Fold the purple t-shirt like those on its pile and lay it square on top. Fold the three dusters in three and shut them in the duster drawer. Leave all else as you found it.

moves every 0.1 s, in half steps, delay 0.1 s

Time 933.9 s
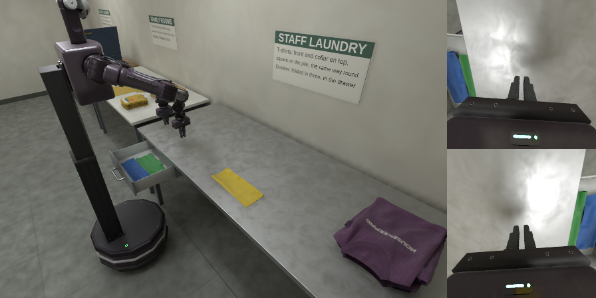C532 R423707617500600500420500440012e424605550 L386706665499600500580501560008e320609684

R498498499500500500497
hold
hold
hold
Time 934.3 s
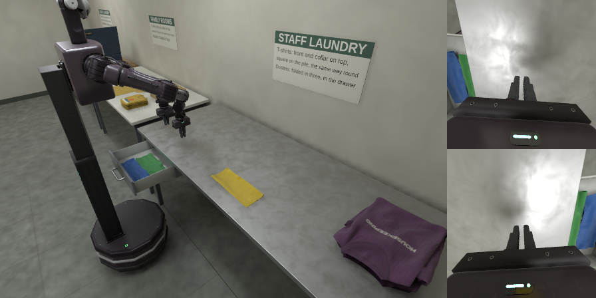C532 R423707617500600500420500440009e424605550 L386707665499600499580501560008e321609684

hold
hold
B500498500
R498500499500500500503 B500493500
R500500497500500500503 B500486500
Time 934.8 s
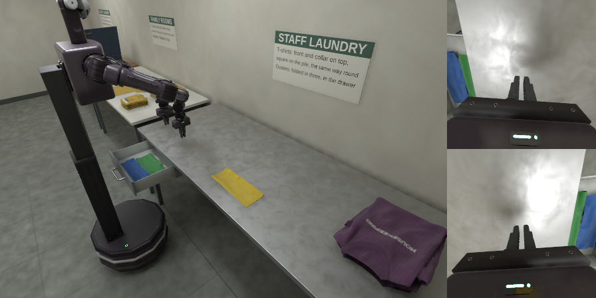C532 R423707617500600500420500440009e424605550 L386707665499600499580501560008e321609683

R501498496500500500503 B500480500
R502498494500500500503 B500475500
R502498494502500501503 B500471500
R498500496502500501497 B500466500
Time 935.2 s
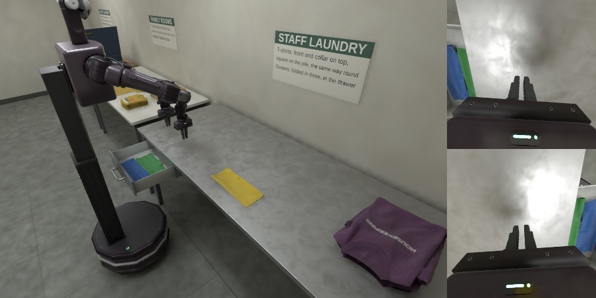C532 R428707611500600500420500440012e429605544 L391707659499600499580501560008e326609677

B500460500
R498498499 B500456501
B500452501
B501448500
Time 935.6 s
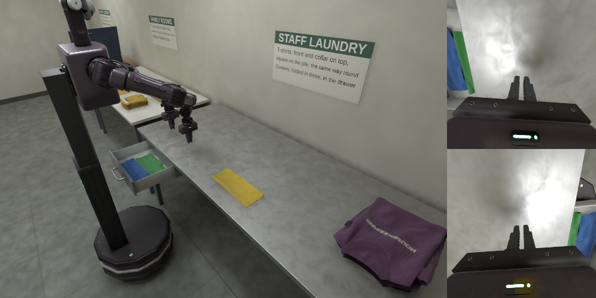C532 R438707598499600500420499440008e439605530 L401707645499600499580501560008e335609664

B501444500
B500442500
B500439501
B500437501
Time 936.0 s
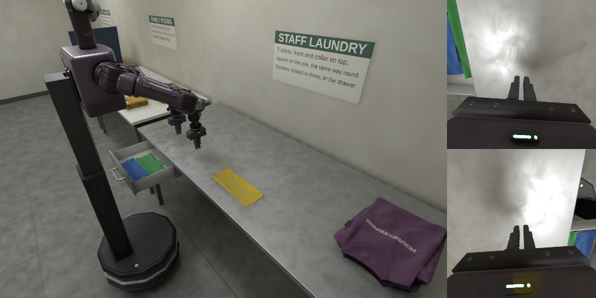C532 R453707578499600500420499440008e454605511 L416707626499600499580501560008e350609644

B500435500
B500434500
B500433500
B500433500
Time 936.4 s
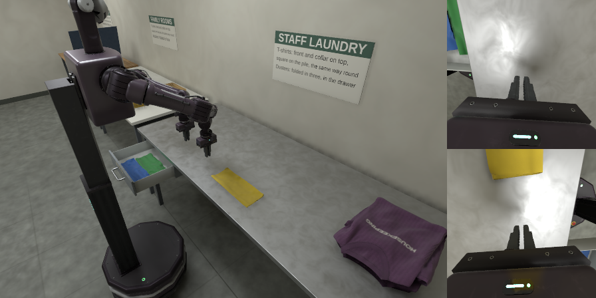C532 R470707556499600500420499440008e471605489 L433707603499600499580501561008e367609622

B501433501
B501434501
B500436500
B500437500
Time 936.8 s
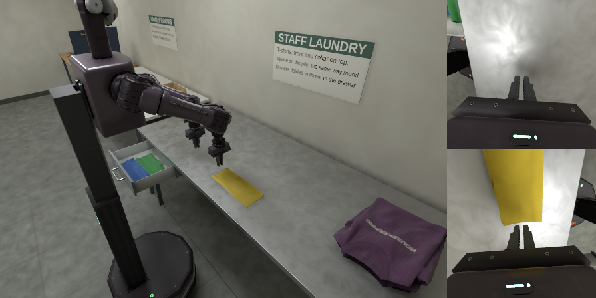C532 R488707532499600500420499439008e489605466 L451707580499600500579501561008e385609598

B500439501
B500442501
B500445500
B500449500
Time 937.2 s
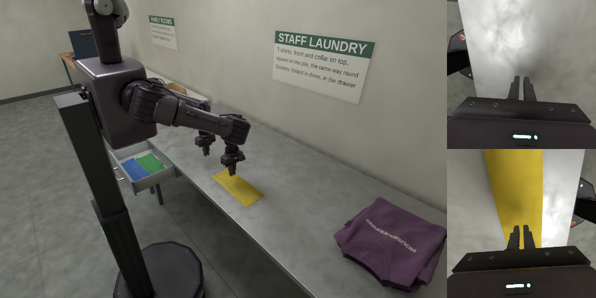C532 R504707511499600500420499439008e505605444 L467707558499600500579501561008e401609577

B500453500
B501457500
B501461500
B500466501
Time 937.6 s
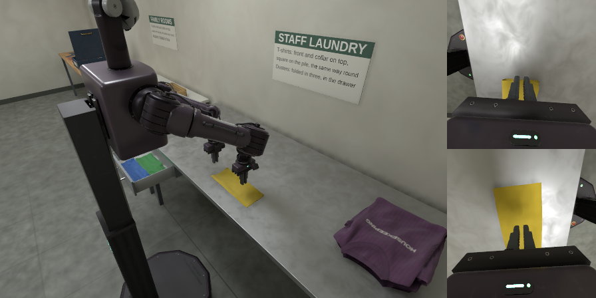C532 R517707494499600500420499439008e518605427 L480707542499600500579501561008e414609560

B500471501
B500476500
B500482500
B500488500
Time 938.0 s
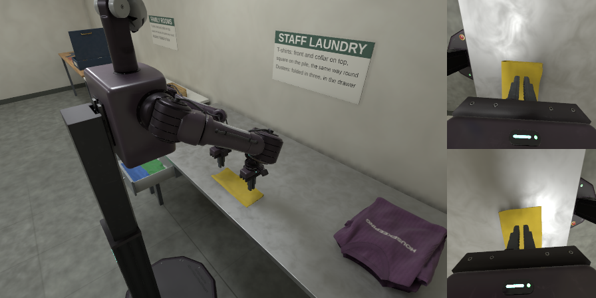C532 R526707483499600500421499439008e527605416 L489707530499600500579501561008e423609548

B500493500
hold
hold
hold
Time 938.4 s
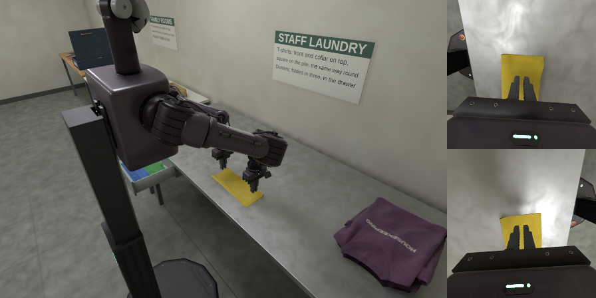C532 R527707481499600500421499439008e529605414 L490707528499600500579501561008e424609547

hold
hold
hold
R496512505 L501512498
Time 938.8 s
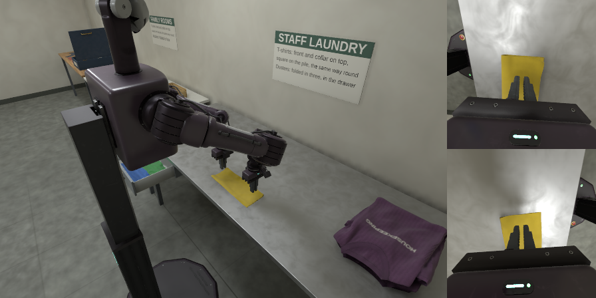C532 R527707481499600500421499439008e528605414 L490707529499600499579501561008e424609547

R490524512 L503524500
R487530515 L501530498
R490530515 L503528500501500498500
R490530512 L503528500501502498500
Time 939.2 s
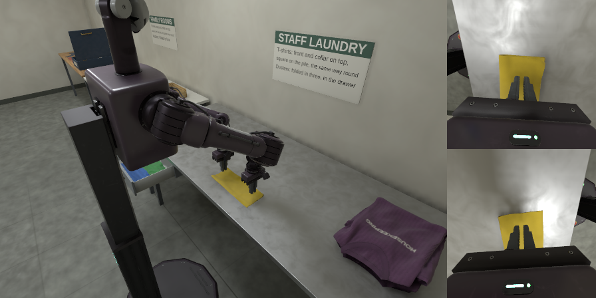C532 R525712484499600500421499439008e525608419 L491712529499600500579501561008e426612544

R490526512500500497500 L504528498
R493522508 L500522497
R496518502 L498516499
R498514499 L498514499
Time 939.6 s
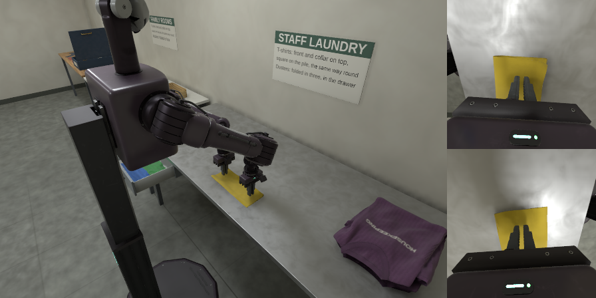C532 R524717486500600500421500439008e523610422 L492717529500600500580500560008e427613542

R500512497 L500512497
R500506497 L498506499
hold
hold
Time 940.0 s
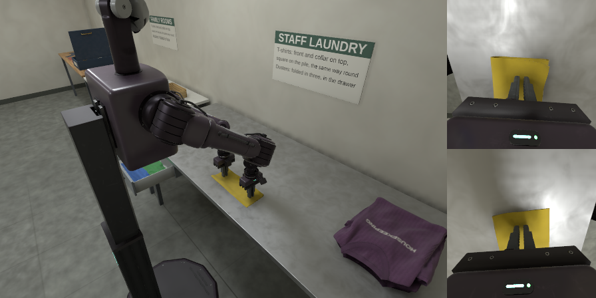C532 R524720486500600500421500439008e522611423 L492720529500600500580500560008e428614541

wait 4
R498498496 L497498497
hold
hold
R498498499
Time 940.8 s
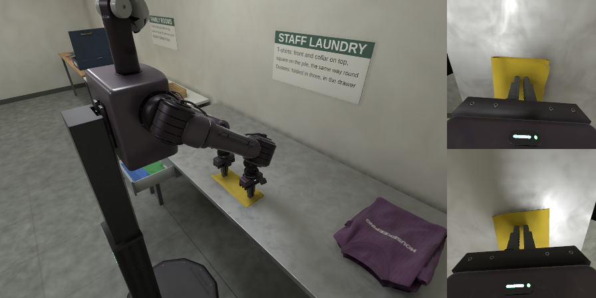C532 R524720486500600500421500439008e522611423 L492720529500600500580500560008e427614541

hold
R498500499 L498500499
L498502499
L498502499
R498500499 L498502499
hold
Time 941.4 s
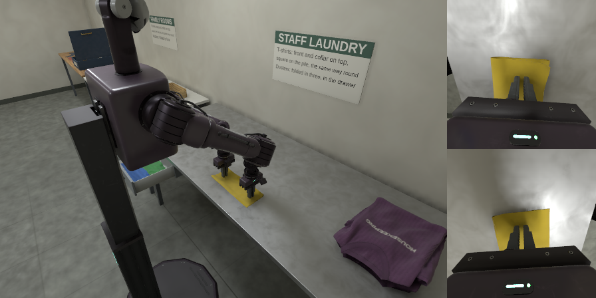C532 R524720486500600500421500439008e522612423 L492721529500600500580500560008e427615541

R497500497 L497500497
R494500495 L494498495
R489500491 L491500492
R486500488 L488500490
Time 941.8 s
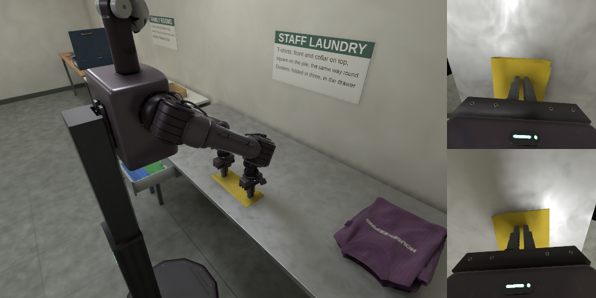C532 R524721486500600500421500439008e522612423 L491721528500600500580500560008e427615541

R485500487 L484500488
R485500487 L482500487
R482500487 L483500486
R483500486 L483500486
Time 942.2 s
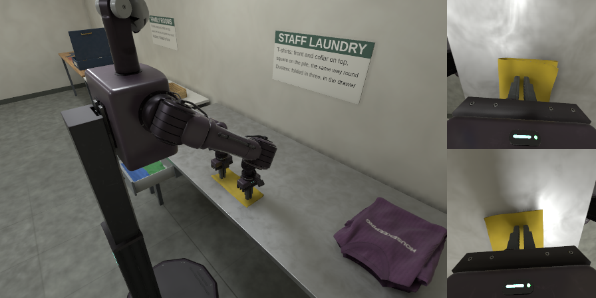C532 R521721484500600500421500439008e522612420 L488722526500600500580500560008e425615542

R483502486 L482500487
R482502484 L482500484
R481502486 L482500484
R482504484 L481500486500500500497
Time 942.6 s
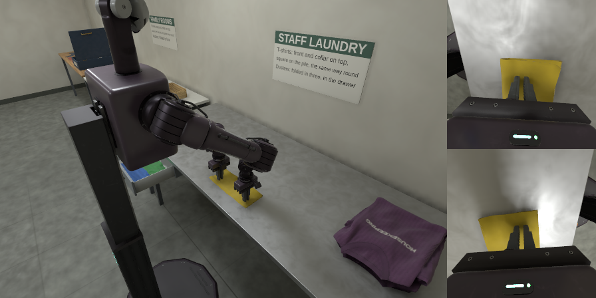C532 R517722481500600500421500439008e523613417 L485722523500600500580500560008e422616543

R482502484 L482502487
R480502483 L482502487
R482502484 L482502484500500500507
R482502484 L481502486
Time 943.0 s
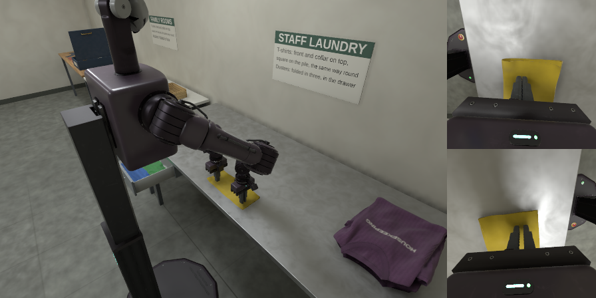C532 R513722478500600500420500439008e523614415 L481722521500600500580500560001e419617544

R482502484 L481502486
R482502484 L481502486
R482502484 L481502486
R482502484 L481502486
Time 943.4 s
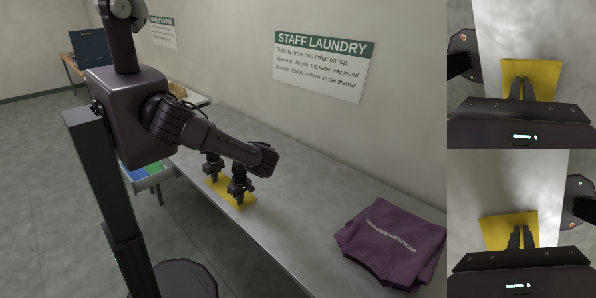C532 R510722476500600500420500439008e523614412 L478722518500600500580500560007e417617544

R480502483 L481502486
R480502483 L479502485
R482502484 L481502486
R485502484 L481502486
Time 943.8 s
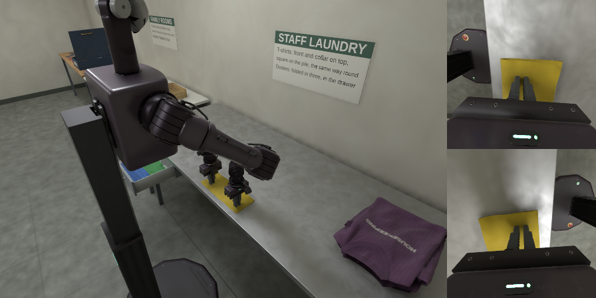C532 R506722473500600500420500439008e523615410 L474722515500600500580500560007e414618545

R482502484 L481502486
R482502484 L482502484
R482502484 L481502486
R482502484 L481502486
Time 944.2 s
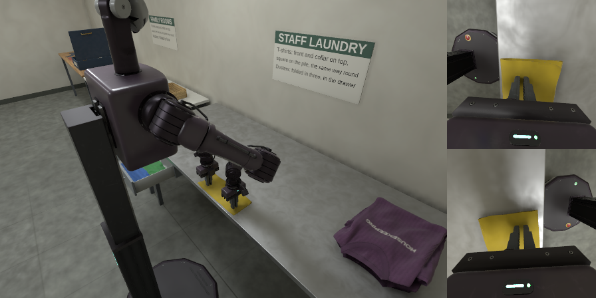C532 R503722470500600500420500439008e523615408 L470722512500600500580500560007e412618545

R482502484 L482502487
R483502486 L484502488
R486502488 L486502488
R489504491 L489502491
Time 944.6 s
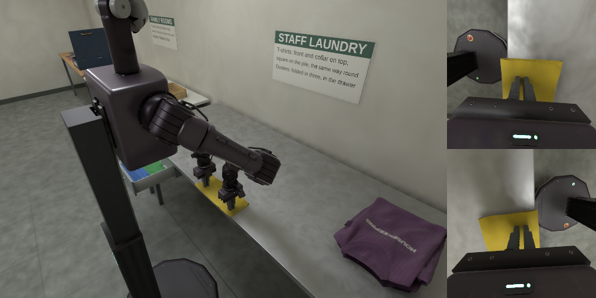C532 R499722467500600500420500439008e523616406 L467722510500600500580500560007e409619546

R492504493 L492502493
hold
hold
hold
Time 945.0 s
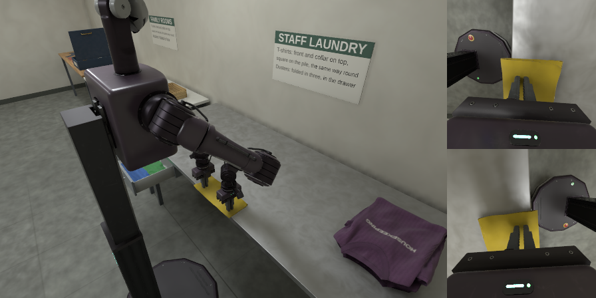C532 R498722467500600500420500439008e523616405 L465722509500600500580500560007e409619546

R498490496 L496488499
R501480498 L499478502
R513482509 L513482509
R526492519 L524494515
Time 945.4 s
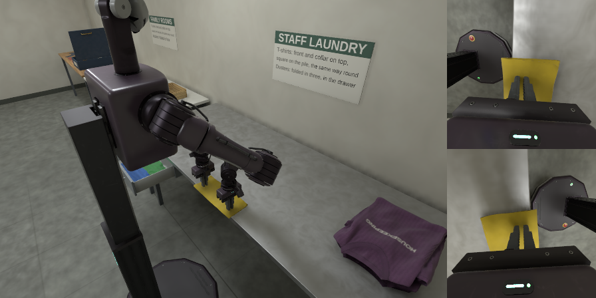C532 R499719467500600500421500439008e524615405 L466719510500600500580500560007e409618547

R532498525 L528498519
R531502522 L527500521
R519508514 L518508513
R507514504 L506514505
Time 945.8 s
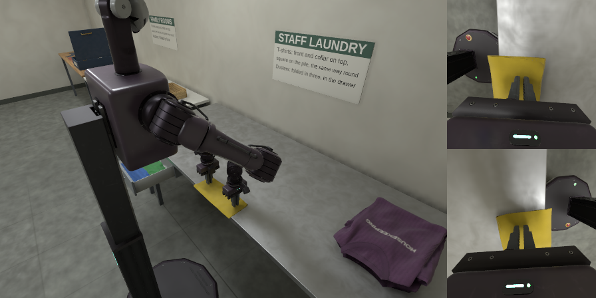C532 R505720471500600500420500439008e524615408 L472719513500600500580500560007e412618546

R498510499 L498510499
hold
hold
hold
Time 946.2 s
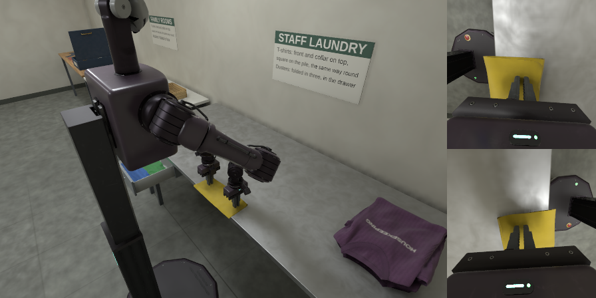C532 R505721472500600500421500439008e523615409 L472721514500600500580500560007e413618545

hold
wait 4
L500500500
R498502499 L500502500
R498504499 L500502497
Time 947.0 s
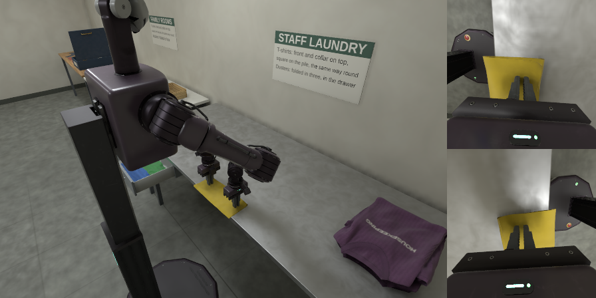C532 R505721472500600500421500439008e523615409 L472722514500600500580500560007e413618545

R498506499 L498504496
L498504499
L497504500
hold
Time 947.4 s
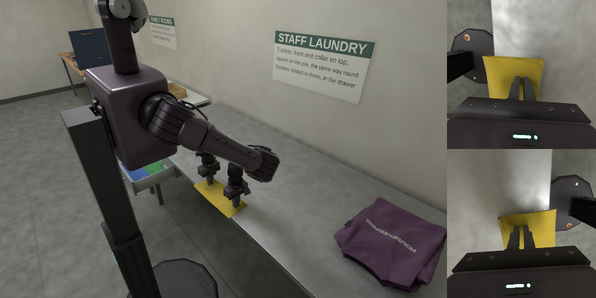C532 R505722472500600500421500439008e523616409 L472722514500600500580500560007e413618545

hold
R497502497 L497504497
R494502495 L494504498
R492502493 L491504495
R492502491 L490504494
R491504489 L490502494
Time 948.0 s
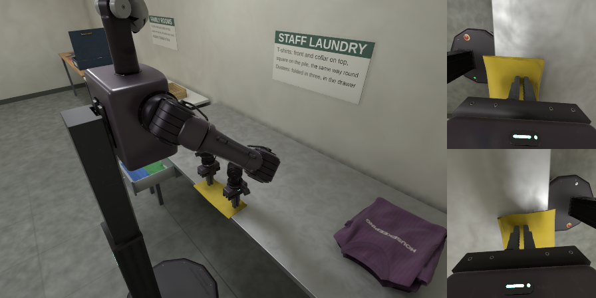C532 R505722471500600500421500439008e523616409 L472722513500600500580500560007e412619545

R491504489 L490502494
R489502491 L490504494
R489504491 L490504494
R491504489 L490504494
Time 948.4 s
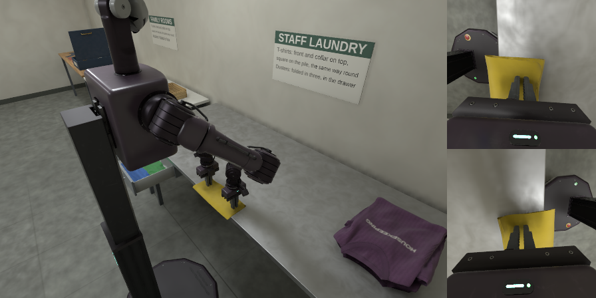C532 R503722470500600500421500439008e523616407 L470722512500600500580500560007e411619545

R491504489 L490504494
R491504489 L490504494
R491504489 L490504494
R491504489 L491504495
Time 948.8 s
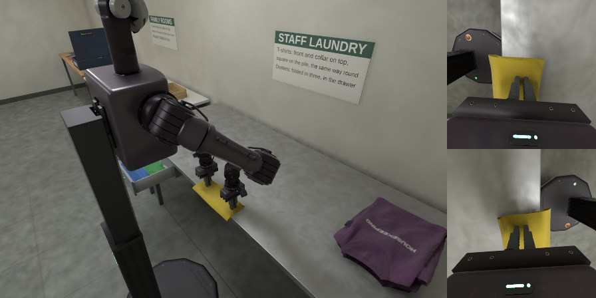C532 R501722469500600500421500439008e523616407 L469722511500600500580500560007e411619545

R491504489 L491504495
R491504489 L490504494
R491504489 L490504494
R491504492 L491504495
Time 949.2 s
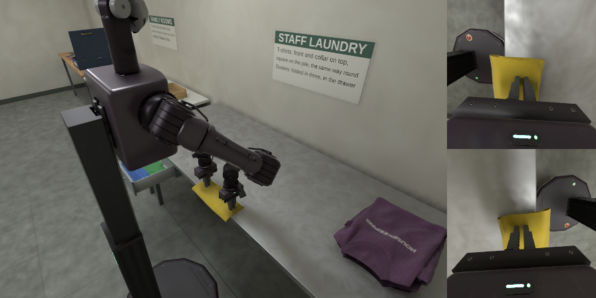C532 R500722468500600500420500439008e523616406 L468722510500600500580500560007e410619545

R492504493
hold
hold
hold
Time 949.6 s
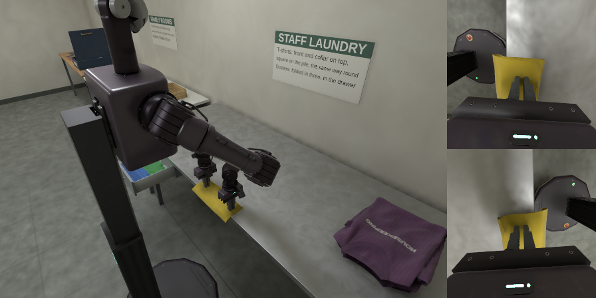C532 R499722467500600500420500439008e523617405 L468722510500600500580500560007e410619545

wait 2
R497490495502500501505 L493490499501500498506
R497476495503500500500 L490476499501500496500
R498468496504502498500 L493466499501498496500
R494468495505502497530 L493466499502498494531
